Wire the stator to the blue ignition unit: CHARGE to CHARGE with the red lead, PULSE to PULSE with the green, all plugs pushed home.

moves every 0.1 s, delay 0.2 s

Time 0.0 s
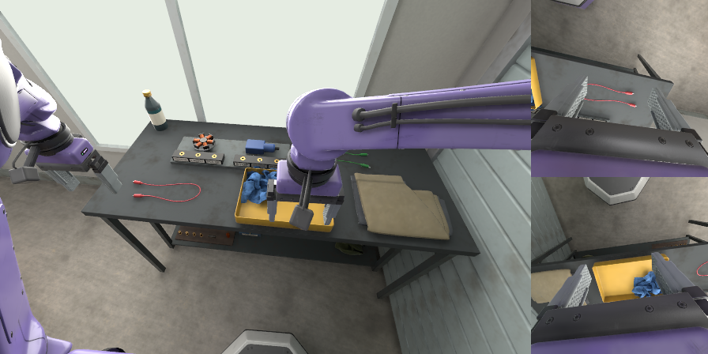C549 R517594307500600500400500507094e588515268 L402602332500600500400500507094e454511276

hold
B504500502
B513500506
B527500512
B540501517
B551501522
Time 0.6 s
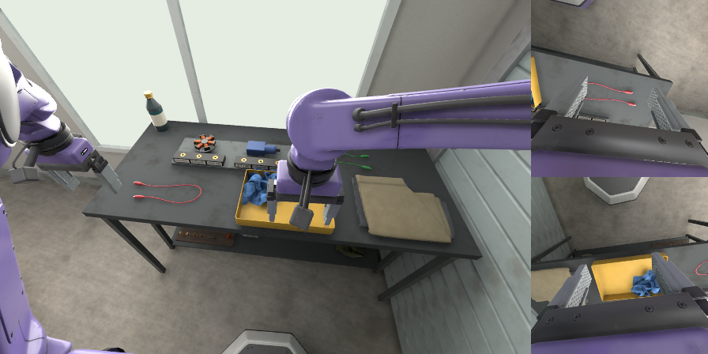C549 R517594308500600501400500507094e588515270 L402601332500600501400500507094e454511278

L499502503 B559501525
B564502527
B565502529
R499500500 B563502527
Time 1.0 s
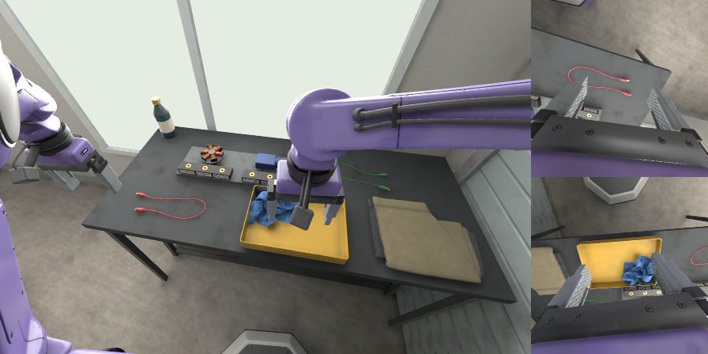C549 R517594307500600500400500507094e588515268 L401602332500600500400500507094e453511276

B558501523
B550501521
B540501517
B527501513
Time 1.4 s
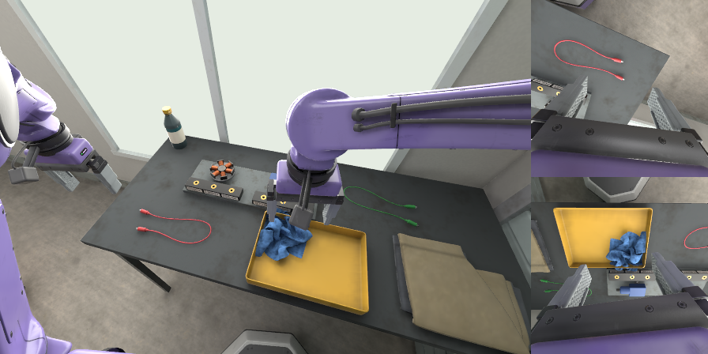C549 R517594307500600500400500507094e588515267 L401602331500600500400500507094e454511275

B514500505
L501498497
hold
R501499498
